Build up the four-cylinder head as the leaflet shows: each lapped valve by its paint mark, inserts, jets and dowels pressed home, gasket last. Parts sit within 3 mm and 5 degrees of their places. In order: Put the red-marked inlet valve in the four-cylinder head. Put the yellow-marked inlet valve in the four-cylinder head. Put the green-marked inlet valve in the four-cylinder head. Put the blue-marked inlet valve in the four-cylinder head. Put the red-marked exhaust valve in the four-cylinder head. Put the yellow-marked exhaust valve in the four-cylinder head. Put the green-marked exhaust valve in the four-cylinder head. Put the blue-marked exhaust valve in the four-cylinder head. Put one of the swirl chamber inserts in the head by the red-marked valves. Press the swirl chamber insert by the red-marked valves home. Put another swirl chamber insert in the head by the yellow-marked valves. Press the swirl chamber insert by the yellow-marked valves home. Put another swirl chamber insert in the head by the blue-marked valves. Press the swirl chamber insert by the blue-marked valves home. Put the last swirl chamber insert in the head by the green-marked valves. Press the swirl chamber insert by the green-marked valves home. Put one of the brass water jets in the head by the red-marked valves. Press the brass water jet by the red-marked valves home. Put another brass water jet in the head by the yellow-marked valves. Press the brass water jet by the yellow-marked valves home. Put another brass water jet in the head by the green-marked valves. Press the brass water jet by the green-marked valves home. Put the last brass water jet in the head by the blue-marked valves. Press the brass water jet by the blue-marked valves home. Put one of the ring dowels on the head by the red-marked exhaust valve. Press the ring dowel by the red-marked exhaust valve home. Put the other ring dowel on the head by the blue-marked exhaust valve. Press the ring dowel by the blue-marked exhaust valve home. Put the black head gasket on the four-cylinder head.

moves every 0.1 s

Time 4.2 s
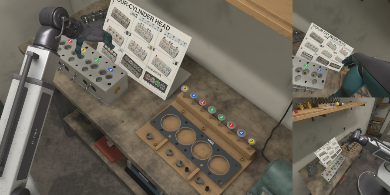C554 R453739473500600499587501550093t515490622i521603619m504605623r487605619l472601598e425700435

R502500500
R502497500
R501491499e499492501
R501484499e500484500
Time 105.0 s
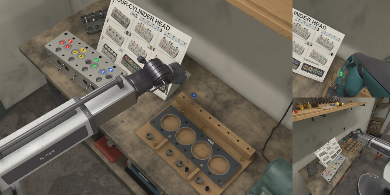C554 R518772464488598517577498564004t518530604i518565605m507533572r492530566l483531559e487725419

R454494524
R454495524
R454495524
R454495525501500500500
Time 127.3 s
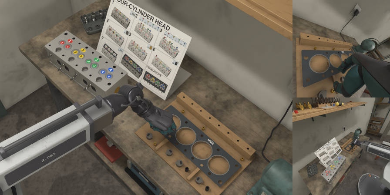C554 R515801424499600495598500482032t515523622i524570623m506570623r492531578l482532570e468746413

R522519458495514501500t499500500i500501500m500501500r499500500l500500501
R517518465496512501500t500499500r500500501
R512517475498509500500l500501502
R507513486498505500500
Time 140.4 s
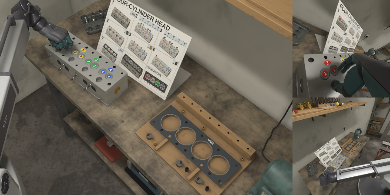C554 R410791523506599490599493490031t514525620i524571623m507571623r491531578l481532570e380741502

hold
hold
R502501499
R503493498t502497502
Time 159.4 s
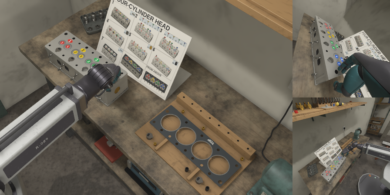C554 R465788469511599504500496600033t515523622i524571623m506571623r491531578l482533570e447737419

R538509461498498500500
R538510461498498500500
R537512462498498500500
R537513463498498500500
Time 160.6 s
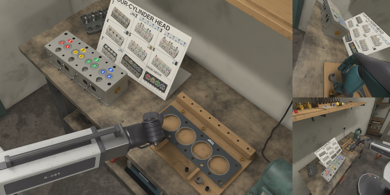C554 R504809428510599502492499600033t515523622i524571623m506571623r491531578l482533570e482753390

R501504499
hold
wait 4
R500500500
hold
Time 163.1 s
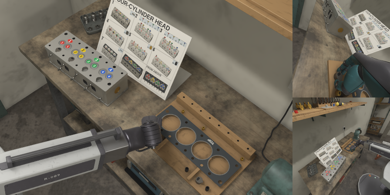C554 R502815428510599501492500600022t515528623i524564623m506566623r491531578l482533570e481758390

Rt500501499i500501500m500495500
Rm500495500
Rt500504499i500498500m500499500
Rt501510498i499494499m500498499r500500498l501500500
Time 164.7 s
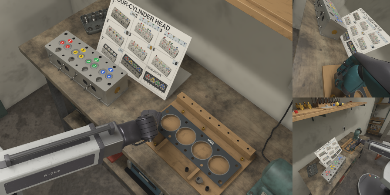C554 R501806431510599499505500600017t515530622i524563623m506562622r492528567l483531557e477751392

R491476520500518500500t502517494i498490497m500493497r500500497
R489479522500518500500r500500497
R489481523501518500500
R488484523501518500500r500501498
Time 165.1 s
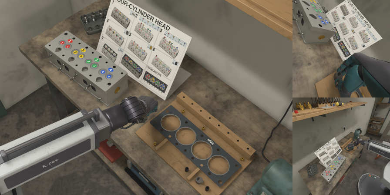C554 R497798439510599496528501596017t515530622i524563623m506562622r492528565l483531557e466743401

R487485522501518500500
R486487522500519500500
R486489522500519500500
R485489522501518500500
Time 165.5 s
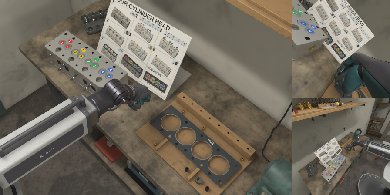C554 R490791450509599494556501583017t515530622i524563623m506562622r492529565l483531557e456739411

R485490521501518500500
R484492520500519500500
R483493520500519501500
R483493520500518501500
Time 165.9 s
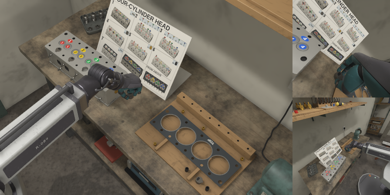C554 R483787459506599492577500564017t515530622i524563623m506562622r492529565l483531557e446736423

R482494520500518500500
R481495520501518500500
R480496519501519500500
R479497518500519500500
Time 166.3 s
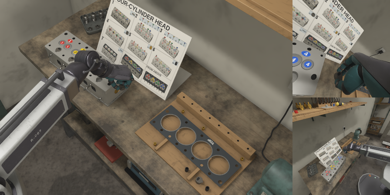C554 R474785468504599491591500541017t515530622i524563623m506562622r492529565l483531557e436734435

R478497518500518501500
R477498519500518501500
R476500518500518501500
R474502518500518500500
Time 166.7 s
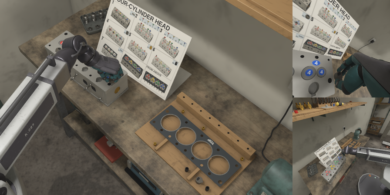C554 R464785475502600490599500514017t515530622i524563623m506562622r492529565l483531557e427733449

R473503517500517500500
R476504514500515501500
R482506509500511501500
R490506505500507501500
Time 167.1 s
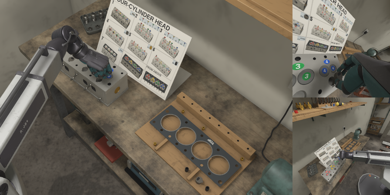C554 R453786481500600490600499492017t515530622i524563623m506562622r492529565l483531557e418735460

R496505502499504501500
hold
R501501500
hold
hold
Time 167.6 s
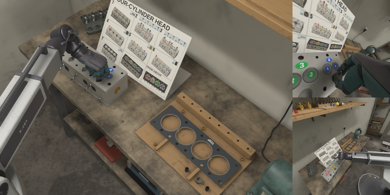C554 R452788482499599489599500489017t515530622i524563623m506562622r492529565l483531557e418736463

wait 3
R500502499501502500500
R499505498501504500500
R500506498
R501504499
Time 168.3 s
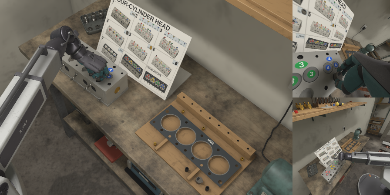C554 R451790482499600490599500485017t515530622i524563623m506562622r492529565l483531557e417737463

R501503500
R501502500
R501502500
hold
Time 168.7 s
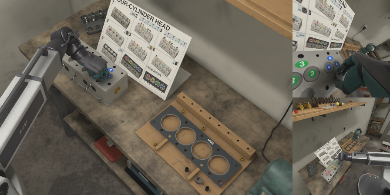C554 R451791482499600490599500485017t514531622i524563623m506562622r492529565l483531557e417738463

hold
Rt501513496i499492498m500495498
Rt500504499i500497500m500498500r500500499l501500500
Rt500499500i500501500m500501500r500500501l500500501
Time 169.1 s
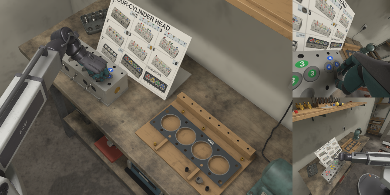C554 R451791482499600490599500485017t514531622i524563623m506562622r492529565l483531557e417738463

Rr499500500l499500500
Rt501499500i499501500r500500499l499500500
Rt501499500i500501500m500501500r500500499l501500500
Rt501497500i500503500m500503500l501500500
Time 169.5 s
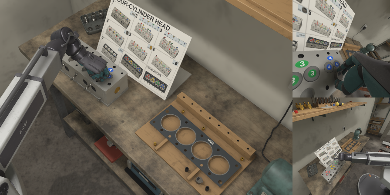C554 R451791482499600490599500485021t514529622i524565623m506564623r492529565l482531556e417738463

Rt500494500i500508499m500507500r500500503l501499504
Rt500495500i500506500m500507500r500499505l500499506
R502500499i500503499r499502509l500500506
Rm500502500l499501509
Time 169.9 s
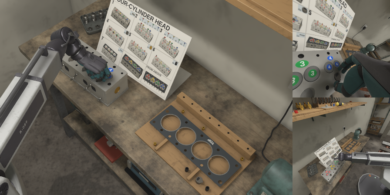C554 R451791482499600490599500485033t514524622i524572623m506571623r492528569l483530560e417739463

Rr500501504
Rr500501503
R501500500r500501503
Rl500501502
Rl500501502
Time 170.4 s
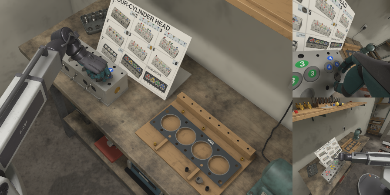C554 R451791482499600490599500485033t514523622i524571623m506572623r491531578l482532569e417739463

Rl500501503
hold
R504498499499500499500
R507496498499500497500
R509497498499500495500
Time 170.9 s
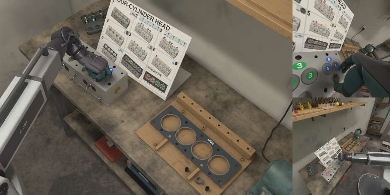C554 R452790481501599489599498485033t514523622i524571623m506572623r491531578l482532570e418738463

R509499498499500494500
R507502499500500496500
R504503499500500498500
Rt501502500
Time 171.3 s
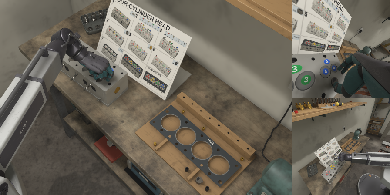C554 R455790481507599489599492485035t514521622i524571623m506572623r491531578l482532571e417740463

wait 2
Rt501503499
Rt501504499
R502501500
R502501501
Rt502505499
R502501501
R502501501t503506500
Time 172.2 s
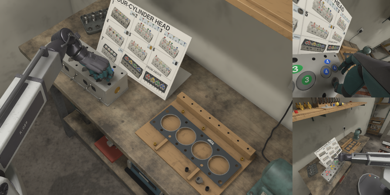C554 R455790481507599488599492485035t513522622i524571623m506572623r491531578l482532571e417740463

Rt504506500
R500499501500500501500
R497499500501500503500t505507499
R495499500501500505500
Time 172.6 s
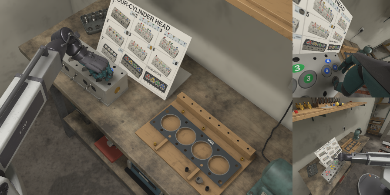C554 R454790482504599489599495485030t517526622i524571623m506572623r491531578l482532571e417739463

R493500500501500506500
R495501500501500504500t499498500
R498502499500500502500t498496500
R500502499
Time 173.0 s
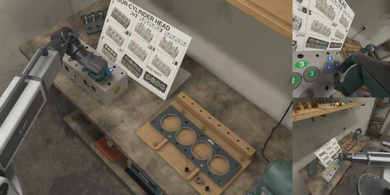C554 R451791482499599489599499485031t516526621i524571623m506572623r491531578l482532571e417738463

R501501500500500501500t498497500
hold
hold
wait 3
R504498499500500498500
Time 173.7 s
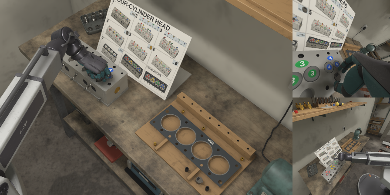C554 R451791482499599490599500485033t515524621i524571623m506572623r491531578l482532571e418739463

R507497498500500496500
R508497498499500495500
R509499498499500494500
R507501499
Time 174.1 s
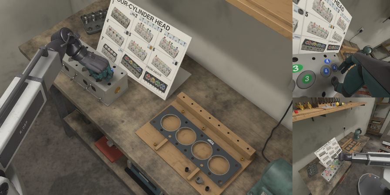C554 R455790481506599489599492485033t515524621i524571623m506572623r491531578l482532571e417739463

R504503499
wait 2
Rt500501501
hold
Rt501501501
R502502500
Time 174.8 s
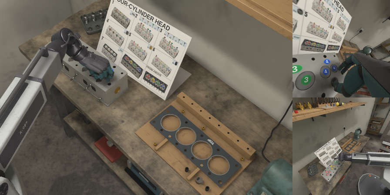C554 R455790481506599489599492485034t515523622i524571623m506572623r491531578l482532571e417740463

R502502501
R502502501t501502500
hold
hold
R499501500500500501500t503502500
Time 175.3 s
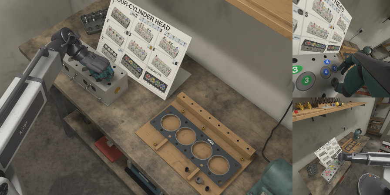C554 R455790481506599489599492486033t514523622i524571623m506572623r491531578l482532571e418740463

R497500500500500503500
R494500500501500505500
R493500500501500505500
R495502500501500504500t499499500
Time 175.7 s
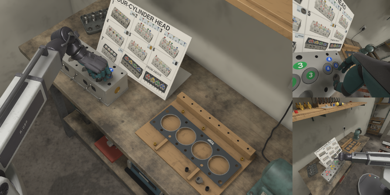C554 R452790482500599490599499486032t516525622i524571623m506572623r491531578l482532571e417738463

R498503500
hold
hold
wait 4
R504498499499500499500
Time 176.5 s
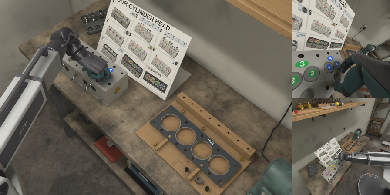C554 R451791482499600490599500485033t515524622i524571623m506572623r491531578l482532571e417739463

R507496498499500497500
R509497498499500495500
R509499498499500494500
R506501499500500496500
